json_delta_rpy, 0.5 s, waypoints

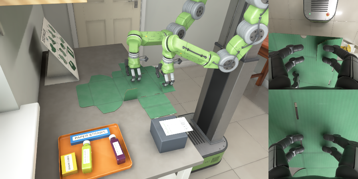R 549 -66 861, 1 0 -100, -3 100 0, 48, tips 19 -31 131, 18 33 130, -18 31 131, -18 -33 131. L 398 46 888, -5 -17 -98, -4 99 -17, 47, tips 19 31 130, 18 -32 131, -18 -32 131, -18 33 131. Base. Camera 875 870 1506, -27 -76 -59, -95 32 3

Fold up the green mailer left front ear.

{"right": {"position": {"x": -3.2, "y": -1.6, "z": -13.3}, "rotation": {"roll": 0.0, "pitch": 0.7, "yaw": 0.0}, "grip": 0.42, "thumb": {"thumb_x": -1.0, "thumb_y": -2.2, "thumb_z": 2.0}, "index": {"index_x": 0.0, "index_y": 2.0, "index_z": 4.0}, "middle": {"middle_x": 0.0, "middle_y": 1.0, "middle_z": 1.0}, "ring": {"ring_x": 0.0, "ring_y": 4.0, "ring_z": 2.0}}, "left": {"position": {"x": 1.2, "y": -8.0, "z": -14.7}, "rotation": {"roll": -0.5, "pitch": -1.0, "yaw": 0.0}, "grip": 0.38, "thumb": {"thumb_x": 0.2, "thumb_y": 0.5, "thumb_z": 0.1}, "index": {"index_x": 0.0, "index_y": -0.6, "index_z": 0.5}, "middle": {"middle_x": 0.0, "middle_y": -0.6, "middle_z": -0.1}, "ring": {"ring_x": 0.0, "ring_y": -2.0, "ring_z": -1.0}}, "base": {"forward": 0.0, "left": -0.1, "turn_left": 0.0}}
